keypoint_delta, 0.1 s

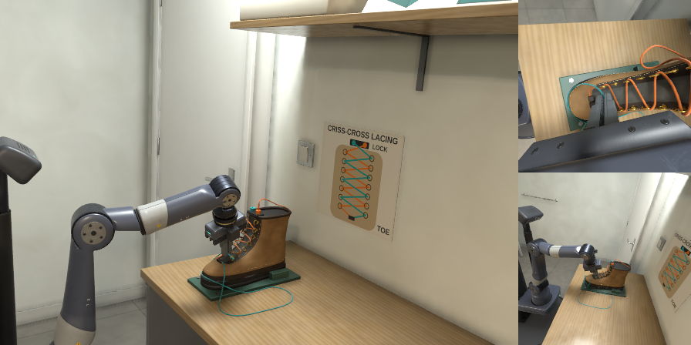R -63 529 1351, 4 90 44, 74 -32 59, 4. Base. Camera 642, 1 21 98, 100 -6 0

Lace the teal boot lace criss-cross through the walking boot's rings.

R490501511529506479523509473 B500500500
